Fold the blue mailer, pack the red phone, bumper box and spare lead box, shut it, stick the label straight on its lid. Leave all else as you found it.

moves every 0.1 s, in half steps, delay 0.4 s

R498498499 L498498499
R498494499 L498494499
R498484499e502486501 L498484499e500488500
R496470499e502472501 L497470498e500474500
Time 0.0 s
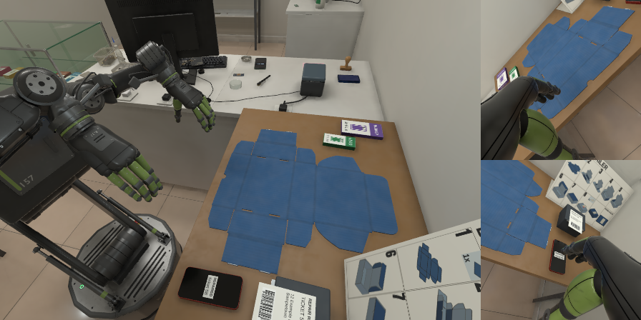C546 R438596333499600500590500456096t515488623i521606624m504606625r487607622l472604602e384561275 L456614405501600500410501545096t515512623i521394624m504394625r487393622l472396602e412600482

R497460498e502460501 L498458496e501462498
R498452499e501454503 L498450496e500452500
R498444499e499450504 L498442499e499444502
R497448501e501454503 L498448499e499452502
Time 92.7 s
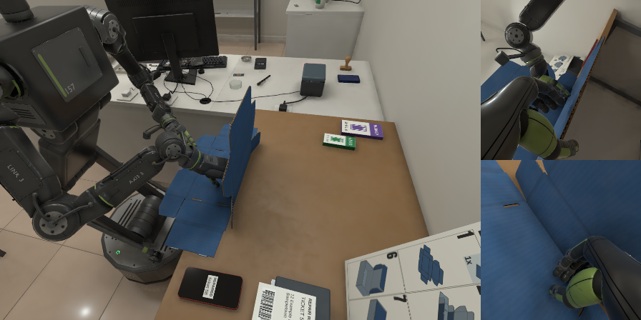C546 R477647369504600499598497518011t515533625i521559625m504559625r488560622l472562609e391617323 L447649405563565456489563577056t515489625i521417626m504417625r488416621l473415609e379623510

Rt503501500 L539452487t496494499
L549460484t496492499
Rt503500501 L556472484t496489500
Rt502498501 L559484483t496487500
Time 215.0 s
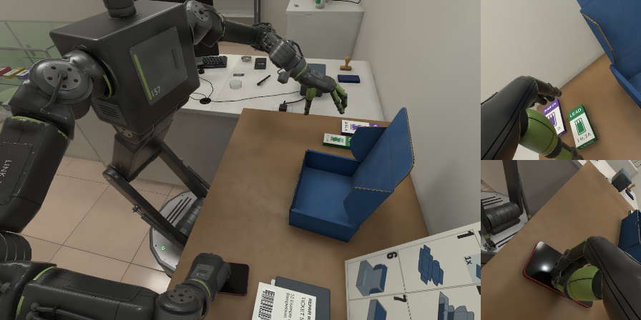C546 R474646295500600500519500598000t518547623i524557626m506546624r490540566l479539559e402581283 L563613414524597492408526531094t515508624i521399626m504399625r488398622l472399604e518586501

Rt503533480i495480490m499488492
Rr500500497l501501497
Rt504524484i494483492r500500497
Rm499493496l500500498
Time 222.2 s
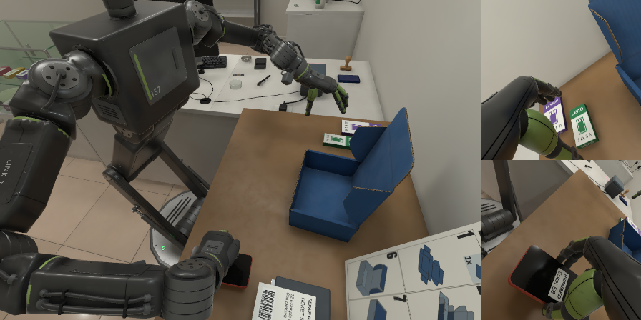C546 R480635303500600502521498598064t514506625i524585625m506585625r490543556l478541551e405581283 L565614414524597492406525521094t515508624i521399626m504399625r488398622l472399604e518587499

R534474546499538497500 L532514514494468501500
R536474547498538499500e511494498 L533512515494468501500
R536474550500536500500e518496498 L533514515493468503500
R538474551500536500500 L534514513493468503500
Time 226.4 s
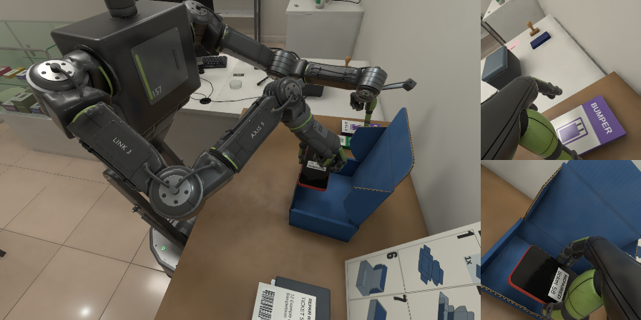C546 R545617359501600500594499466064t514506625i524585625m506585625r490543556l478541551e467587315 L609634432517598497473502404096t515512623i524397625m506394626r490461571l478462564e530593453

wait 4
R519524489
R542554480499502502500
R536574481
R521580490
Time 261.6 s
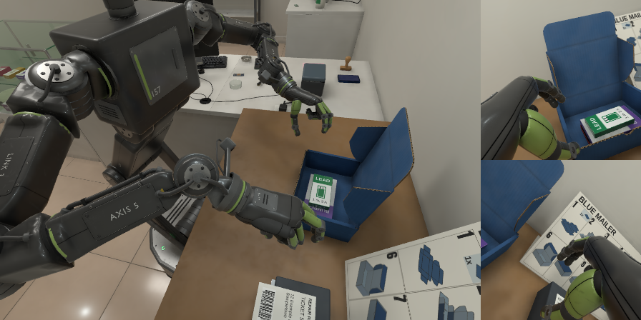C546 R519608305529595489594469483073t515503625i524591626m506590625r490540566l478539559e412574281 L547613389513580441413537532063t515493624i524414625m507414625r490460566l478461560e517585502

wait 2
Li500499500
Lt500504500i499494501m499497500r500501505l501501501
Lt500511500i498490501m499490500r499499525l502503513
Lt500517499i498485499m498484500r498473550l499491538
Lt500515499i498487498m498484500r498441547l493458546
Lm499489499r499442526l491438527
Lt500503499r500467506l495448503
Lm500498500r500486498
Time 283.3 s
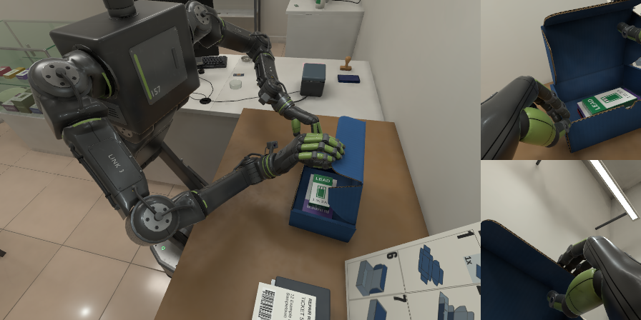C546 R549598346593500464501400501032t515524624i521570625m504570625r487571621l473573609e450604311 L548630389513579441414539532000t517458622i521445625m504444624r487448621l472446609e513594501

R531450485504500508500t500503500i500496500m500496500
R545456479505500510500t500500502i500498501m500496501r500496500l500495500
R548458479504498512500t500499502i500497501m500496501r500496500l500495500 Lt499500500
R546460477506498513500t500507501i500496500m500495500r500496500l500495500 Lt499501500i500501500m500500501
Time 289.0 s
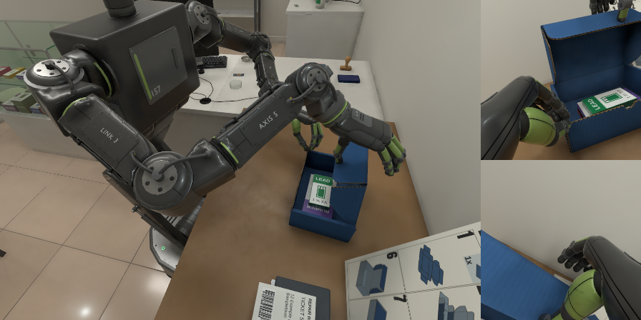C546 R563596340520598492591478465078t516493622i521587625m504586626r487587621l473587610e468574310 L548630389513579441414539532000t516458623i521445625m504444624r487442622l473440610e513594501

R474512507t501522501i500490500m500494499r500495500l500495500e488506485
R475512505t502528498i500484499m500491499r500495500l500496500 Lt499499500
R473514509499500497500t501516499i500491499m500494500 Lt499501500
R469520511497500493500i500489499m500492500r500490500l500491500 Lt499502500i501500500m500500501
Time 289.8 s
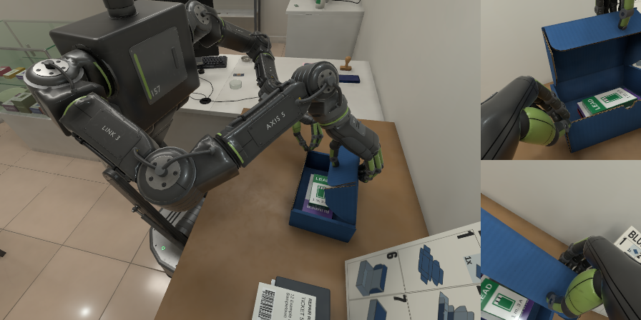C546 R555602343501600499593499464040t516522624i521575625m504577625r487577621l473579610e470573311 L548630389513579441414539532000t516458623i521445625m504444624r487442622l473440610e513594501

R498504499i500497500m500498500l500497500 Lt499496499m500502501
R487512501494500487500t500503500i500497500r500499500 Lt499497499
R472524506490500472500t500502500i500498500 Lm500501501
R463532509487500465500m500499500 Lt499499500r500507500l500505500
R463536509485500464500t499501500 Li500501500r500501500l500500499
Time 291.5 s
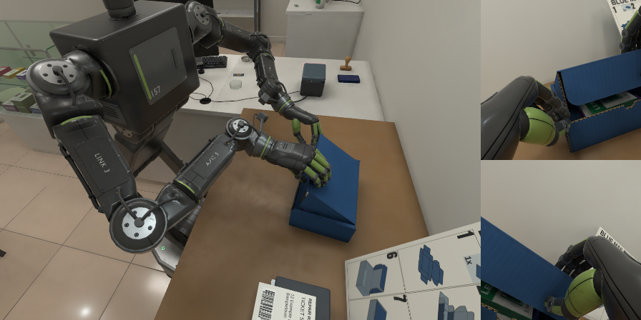C546 R541618348553582479577443471040t516516625i521571626m504571626r488570622l473567610e450596303 L548630389513580441413538532000t517457622i521444625m504444624r487442622l472441609e513594501

R485534505494498484500t500501500 Lt500503500i500499500m500499500
R490532501499498494500t500499500i500501500m500501500r500501500l500501500 Lt500503501
R505486496502502504500t500498500i500503500m500503500r500503500l500503500 L499498497500500500500
Rt500498500i500503500m500504500r500504500l500504500 Li499499501
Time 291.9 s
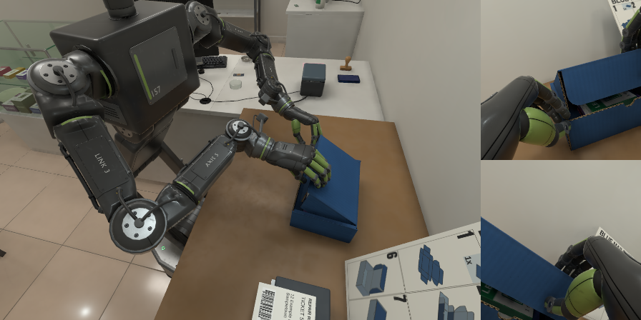C546 R541619348555581478576441471041t515515625i521571626m504571626r488570622l473567610e449597304 L548631389513579441413538532001t515460624i521444625m504444625r487442622l472441609e513594501

R504486498
Ri500501500m500501500
hold
R496508502504498505500 L497500501i500501500
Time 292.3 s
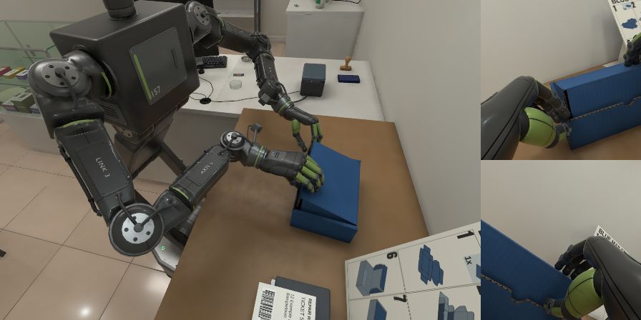C546 R539623349558578477573437472045t515512625i521573626m504572626r488571622l473568610e447600304 L548631389513579441413538532005t515463624i521443625m504443625r487442622l472441609e513594501

R497526505509498515500e503496499
R498530503511498524500e510490499 Li501502499
R503530502512498532500i500499500e516486501
R502530504515500536500t501498500i500504500m501503500r500506500l500510500e519486503
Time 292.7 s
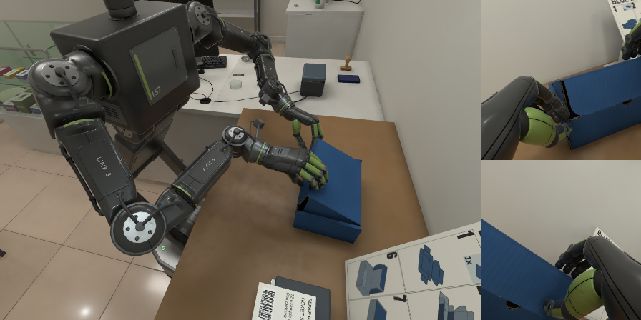C546 R540621348558578477573438472049t515511625i521575626m504575626r488574622l473571610e447599304 L548630389513579441413538532006t515464625i521442626m504443625r487442622l472441609e513594501

R490530508515500539500i500502499r500506500l500511500
R487504506512500532500t500497499i500505499m501505499r500507500l500511499 Li500499501
R481504507511498527500t499500500 Li499498501
R484508506510498521500t500501500i500502500m500503499l499504500 Li499497501
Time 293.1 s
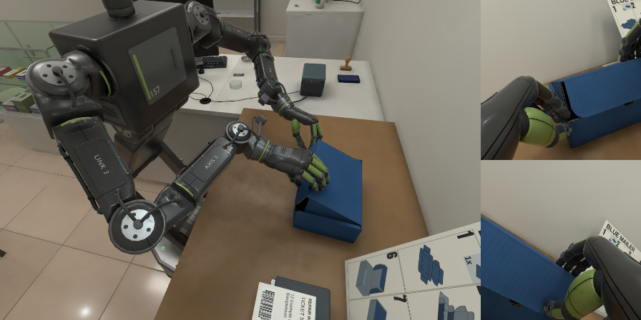C546 R540623349547586482581450469055t515511625i521580626m503581626r488577622l473571610e449596304 L547630389513579441413539532005t515464625i521444625m504443625r487442622l472441609e513594501

R486514503507500514500t500502500
R489520502505500510500t500501500i500501500r500501500l500502500
R489524502503500509500m500498500
R489524502502500508500m500496500r500501500 Li500499500
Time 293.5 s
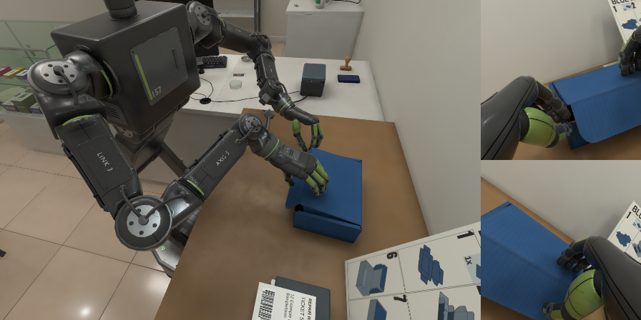C546 R536628351524597491591474466061t515508624i521583625m504585625r488583622l473584609e452594304 L548630389513579441413538532005t515464625i521444625m504443625r487442622l472441609e513594501

Ri500497501m500494501
Ri500495501m500492501
Rm500491501
Ri500494500m500489501
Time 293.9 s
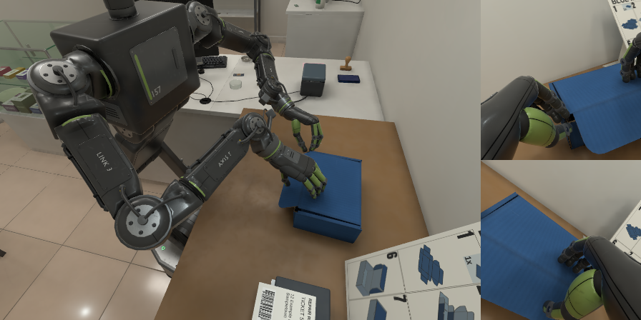C546 R534630352517598495592483465064t515510624i521587625m504590624r488584622l473587609e452594305 L548630389513579441413538532006t515464625i521443626m504443625r487442622l472441609e513594501

Rm500489501
Ri500494500m500488501
Ri500494500m500487500 Li501500500
Rm500486500
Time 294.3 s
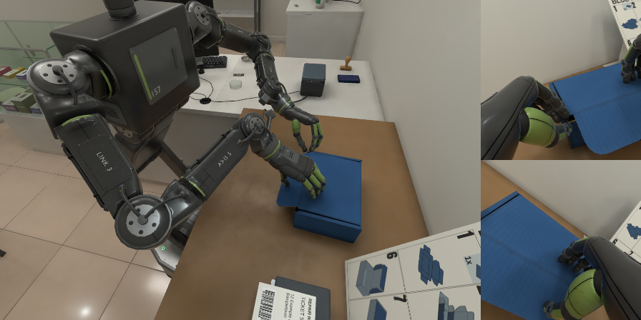C546 R534630352517598495592482465064t515510624i521587625m504590625r488585622l473587609e452595305 L548631389513579441413538532006t515464625i521442625m504443625r487442622l472441609e513594501

hold
Rm500485500
hold
Rm501484499
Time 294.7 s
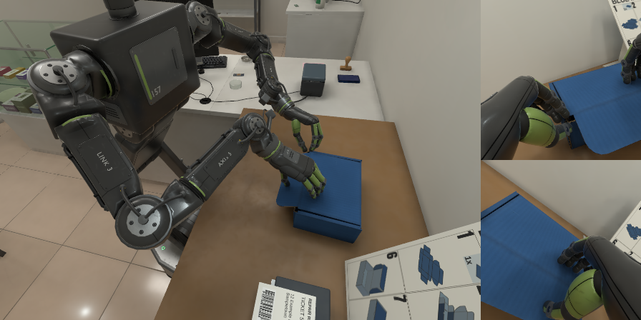C546 R535630352517598494592482466063t515510624i521585625m504589625r488585622l473587609e452595305 L548631389513579441413538532006t515464625i521443625m504443625r487442622l472441609e513594501

Ri501498500
R490512501m501483498 L497492501t500503500i500496501m500497501r500497500l500497500
R494498501m500482498 L500480507
R497482501t500497500i500502500m500488499r500503500l500502500e511484498 L506474509502500501500t500506500i499492500m500494500r500494500l500493500
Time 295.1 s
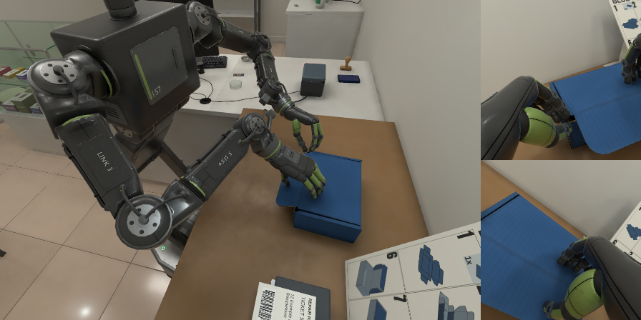C546 R535630352517598494592482466061t515510624i521583625m504588626r488585622l473587609e453595305 L548631389513579441413538532006t515464625i521443625m504443625r487442622l472441609e513594501

R500462500501498498500i499505500m500494500e509478494 L510476507504498505500i499496500
R498450499498496492500t500495500i499508500m500503501r500505500l500504499e504478491 L515482503506496509500t500508500i500493500m500492500r500492500l500492500
R497446498497496491500m500506501l500502499 L518488498510496514500i500495500l500494500
R496448499497496491500t500493500i500508500m500513501r500507500l500505498 L519492493511496517500t500509500i500492500m500491500r500491500l500491500
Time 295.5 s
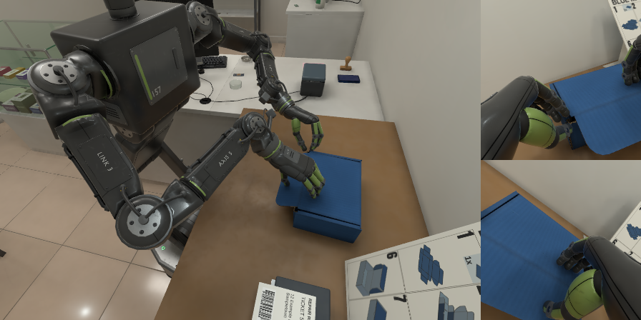C546 R534630352516599494592483466058t515510624i522582625m504583625r488585622l473587609e453594305 L548630389513579441413538532009t515465625i522441626m504441625r487441622l472439609e513593502

R492446502497498491500i500505500m500515501r500505500 L520494492511496517500i500494500
R489448502497500491500t500493500i500507500m500516501r500507500l499506498 L522494493511494517500t500508500i500492500m500492500r500492500l500493500
R491446503497500491500t500494500i500505500m500512499r500505500 L520492492511494517500t500507500i500493500m500494500r500494500l500494500
R490448501498500492500t500492500i500507500m500511499r500508500l500506497 L520492492511494517500t500509500i500492500m500492500r500492500l500492500
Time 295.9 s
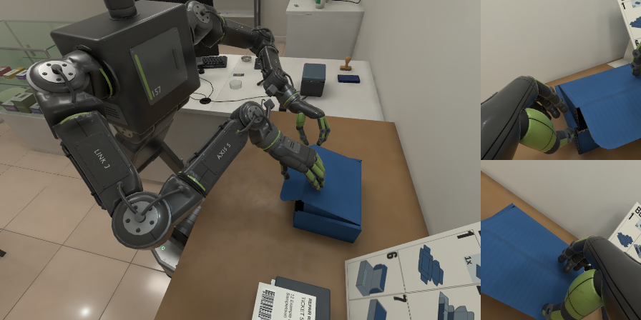C546 R534621352519598494593480468063t515505624i521589625m504577625r488590622l473591608e454590303 L551626391509583445410531531026t515473625i521432626m504432625r487432622l472430609e516588501

R489448502498500492500l500504498e508476496 L522492493511496517500t500508500i500493500m500493500r500493500
R489448502497500493500t500494499i500506499m500507500r500507500l500506497 L522494493511496517500t500508500i500493500m500492500r500492500l500493500
R489448502497500493500 L522494493511494517500t500507500i500493500m500493500r500493500l500494499
R492460502499500494500 L514494493508496513500
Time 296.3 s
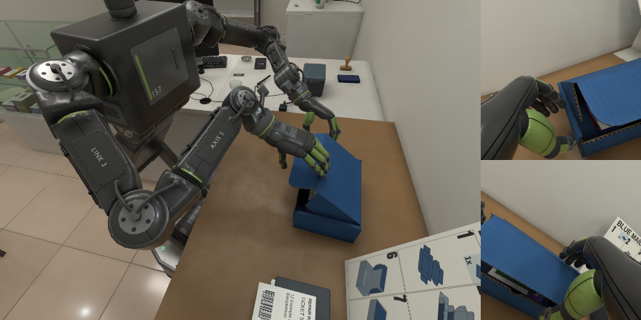C546 R533609352526596491591472469085t515497624i521597626m504596626r488598622l472598606e455586302 L556625389500587451406516530044t515482625i521423626m504423625r487423622l472421610e521586496

R494480501499500497500
L498496499502500501500
hold
hold
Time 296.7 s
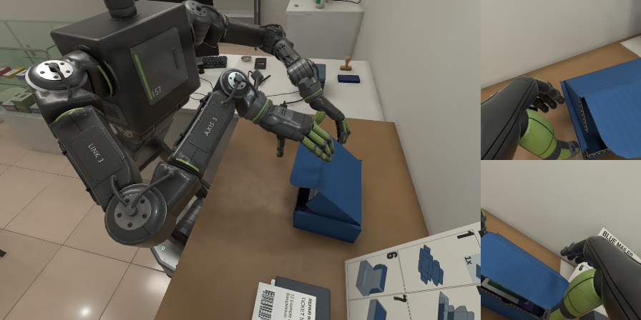C546 R532598353532594490589467470096t515489623i521603625m504605626r487606622l472603603e456582301 L561624388489590458404501526063t515492625i521414626m504414625r487413622l472411609e526584490

hold
hold
R497498501
hold
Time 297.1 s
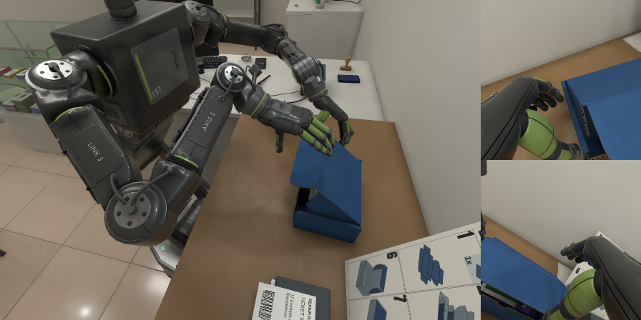C546 R532596353533594490589466470096t515488623i521604625m504606626r487607622l472604603e457581301 L562624388487591460403498526068t515495625i521411626m504412625r487411622l472410609e527583488

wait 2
R505518496502500504500 L496512488
R513540494503500509500 L496526476
R517550492502500511500 L495528478
R517548492503500509500 L497522491
R516548494505500510500e499510504 L497520498e499504497
R513546494505500510500 L494524501501498498500i500498500
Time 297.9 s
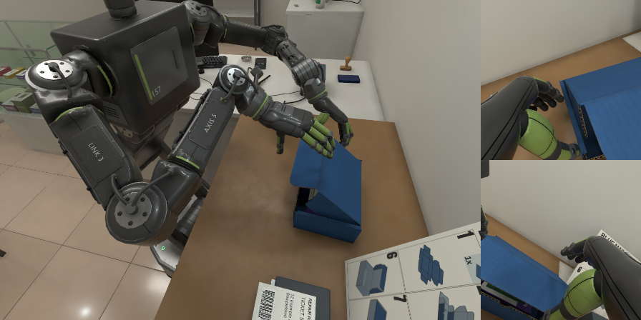C546 R533599353530595490590468470096t515488623i521604625m504606626r487607622l472604603e457582301 L562626386487591460403498526068t515495625i521411626m504411625r487411622l472410609e527584488

R509526494503500507500 L493524500t499494500i500501500m500502500
R502508497 L492524497t498488500i500504500m500503500
L493524496501500498500t498486500i500506500
R499498497 Lt498488500
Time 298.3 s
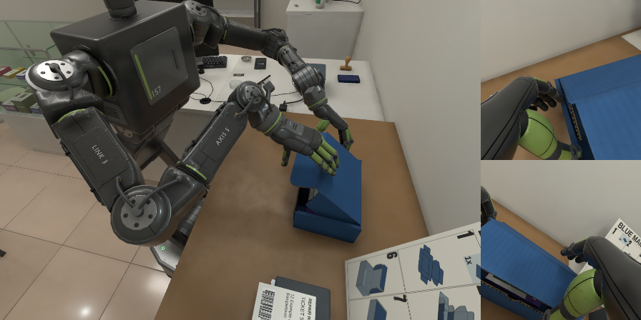C546 R536610352522597493592477469096t515488623i521604625m504606626r487607622l472604603e457585302 L562629384487590459403498526070t517496625i521411626m504411625r487411622l472410609e527586485

Lt498490500i500504500
Lt498492500i500503500m500499500
Lt498494500
R501498496 Lt498495500i500502500m500498500
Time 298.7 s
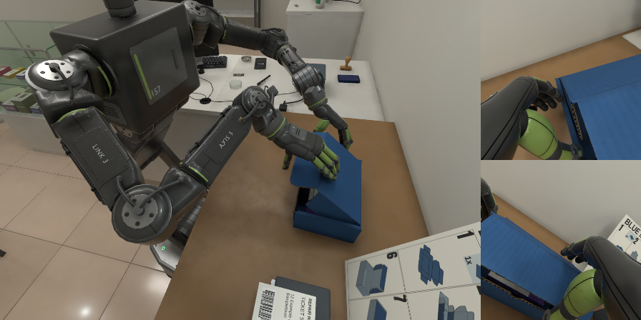C546 R537613352520598494593479469096t515488623i521604625m504606626r487607622l472604603e457586303 L562629384487590459403498526068t518496624i521411626m504414625r487411622l472410609e527586485

Lt498495501
L491522496t497496501i500501500
R501500498
hold
Lt498497500
R503500495 Lt498496500
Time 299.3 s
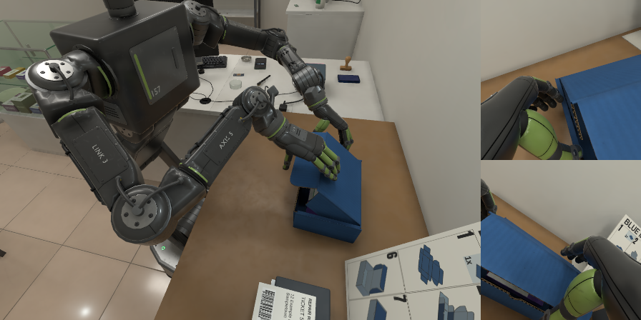C546 R537612351520598494593479469096t515488623i521604625m504606626r487607622l472604603e456586303 L562629384487590459403498526069t518497624i521412625m504412625r487411622l472410609e527586485

R514500493
R520506492
R517514492499500497500 Lt498497500
R512520493t501500500
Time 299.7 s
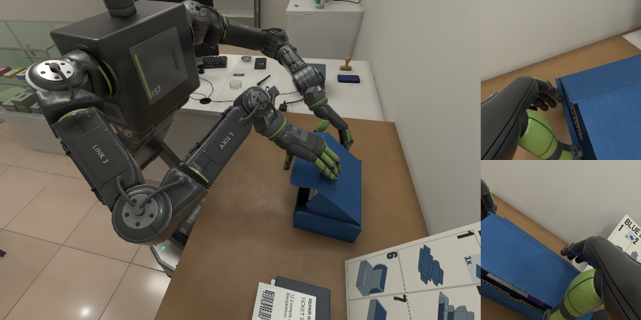C546 R538613351520598494593479469096t515488623i521604625m504606626r487607622l472604603e457586303 L562629384487590459403498526069t517497624i521412625m504412625r487411622l472410609e527586485

R512522493499500494500
R514522493497500493500
R514520493497500493500
R517516492498500492500
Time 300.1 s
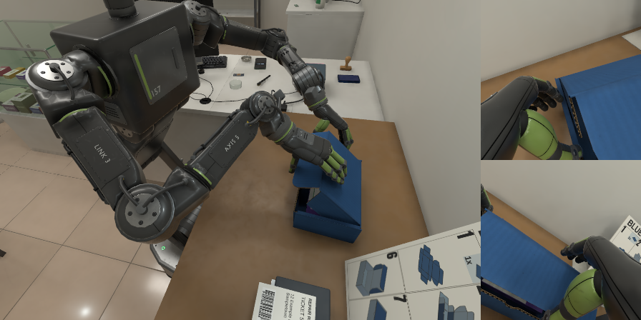C546 R542615350521598493592478469096t515487623i521604625m504606626r487607622l472604603e457586304 L562629384487590459403498526070t517497624i521412625m504412625r487411622l472410609e527586485

R520516492498500492500t500502501
R521514490497500493500t500503501
R521510490497500493500
R518506490497500493500t501504501
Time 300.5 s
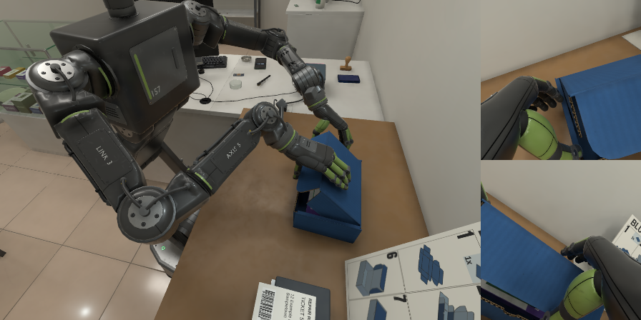C546 R545619348525596492591473469096t515486622i521604625m504606626r487607622l472604603e457589305 L562629384487590459403498526070t517497624i521411625m504412625r487411622l472410609e527586485

Rt501504502
Rt501505502
hold
Rt500503501
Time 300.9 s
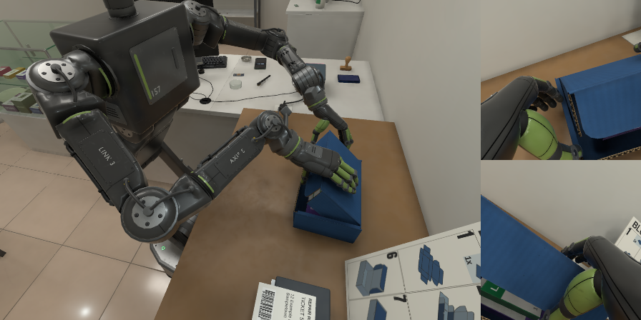C546 R550622347530595490590468470096t515486622i521604625m504606626r487607622l472604603e457591306 L562629384487590459403498526069t517497624i521411625m504412625r487411622l472410609e527586485

R499502497502502501500t500501501i500497501m500496500r500495500l500497502
R497504498504502505500t499500500
R495506497504502508500t499500500i500496500m500496500l500496502e506492499
R497504498503502507500t500501500i500498500m500496500r500497499
R497502498503500507500t500501500m500496500r500496500l500498501
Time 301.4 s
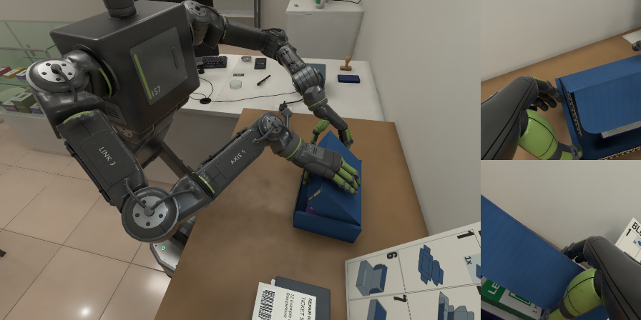C546 R551622346531594490590467470096t515488623i521604625m504606626r487607622l472604603e457591306 L562629384487590459403498526069t517497624i521411625m504412625r487411622l472410609e527586485

R496500499503500507500i500506499m500495500r500496500
R493500500501500503500i500507498m500495500r500495500l500495502
R490502501498500496500t500508502i500504499m500501500r500498500l500498501
R486502503497500491500t500516504i500498501m500498500
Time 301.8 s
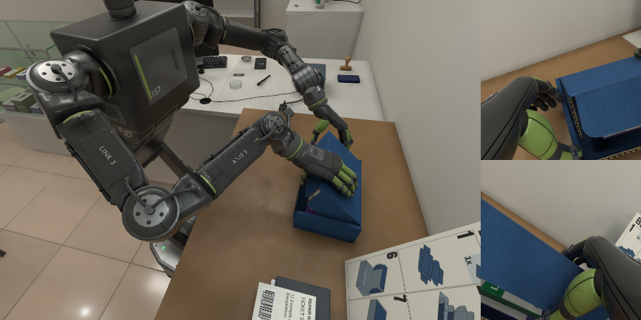C546 R550623346526596491591472468096t515487623i521597627m504601625r488601622l473599605e457590306 L562629384487590459403498526069t517497624i521411625m504412625r487411622l472410609e527586485

R484502502497500491500t500514503i500497501r500499500
R484502502497500491500i500497501m500495500
R485504505498500492500t499506501i500499500m500493500
R483504503498500492500
